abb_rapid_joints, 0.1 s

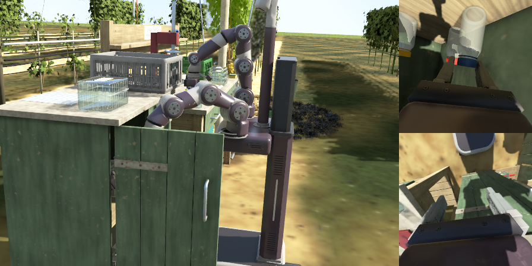R joints -13 3 -10 133 0 54 13, 318 -128 398, 0 0 -100, 0 100 0, 94. L joints 33 60 36 60 1 -34 0, 582 534 111, 71 48 -52, -56 83 0, 50. Torso joints 580. Camera -126 1948 792, 18 -95 -26, -98 -20 4
T_ROB_R: MoveAbsJ [-13.2,3.3,-10.3,133.3,-0.2,53.7,13.3], vmax, fine, tool0;
T_ROB_R: g_MoveTo 94.0;
T_ROB_L: MoveAbsJ [33.3,60.1,35.6,60.2,0.9,-34.4,-0.3], vmax, fine, tool0;
T_ROB_L: g_MoveTo 49.8;
Set_torso [580.1];

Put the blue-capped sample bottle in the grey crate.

T_ROB_L: MoveAbsJ [33.2,60.0,35.6,60.3,1.1,-34.3,-0.4], vmax, fine, tool0;
T_ROB_L: g_MoveTo 36.8;
